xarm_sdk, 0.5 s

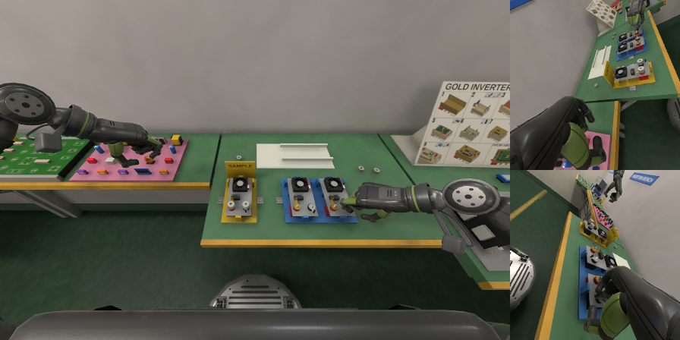R 316 -287 37, 10 8 -99, 42 90 12, 13, tips 18 27 107, 17 67 108, 7 43 74, -10 41 66, -21 39 60. L 420 302 149, 0 0 -100, -57 82 0, 15, tips 17 -26 106, 17 -68 108, 6 -44 74, -10 -40 66, -21 -39 60. Base. Head 0 50. Camera 97 0 496, 64 0 -77, 0 -100 0
right.set_servo_cartesian([315.9, -287.1, 37.2, 173.3, 3.2, 154.5])
right.set_gripper_position(118)
right.move_thumb(17.7, 26.7, 106.5)
right.move_index(17.2, 66.8, 108.0)
right.move_middle(6.7, 43.2, 73.7)
right.move_ring(-9.6, 40.6, 65.6)
right.move_little(-21.4, 39.3, 59.6)
left.set_servo_cartesian([419.9, 302.5, 149.0, 180.0, -0.1, -145.2])
left.set_gripper_position(130)
left.move_thumb(17.1, -26.1, 106.2)
left.move_index(17.3, -67.9, 107.6)
left.move_middle(6.4, -43.5, 73.7)
left.move_ring(-9.8, -40.4, 66.3)
left.move_little(-21.3, -39.2, 59.7)
base.move(0.0, 0.0, 0.0)
head.move(-0.1, 50.0)

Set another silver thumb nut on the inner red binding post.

right.set_servo_cartesian([316.3, -289.6, 38.4, 173.3, 3.2, 160.0])
right.set_gripper_position(123)
right.move_thumb(17.7, 26.5, 107.1)
right.move_index(17.1, 66.7, 108.0)
right.move_middle(6.7, 43.2, 73.8)
right.move_ring(-9.6, 40.7, 65.4)
right.move_little(-21.1, 39.3, 58.8)
left.set_servo_cartesian([419.7, 302.6, 149.0, 180.0, -0.2, -145.2])
left.set_gripper_position(133)
left.move_thumb(17.0, -26.0, 106.2)
left.move_index(17.0, -68.2, 108.1)
left.move_middle(6.4, -43.6, 73.6)
left.move_ring(-9.8, -40.5, 66.3)
left.move_little(-20.8, -39.0, 59.2)
base.move(0.0, -0.1, 0.0)
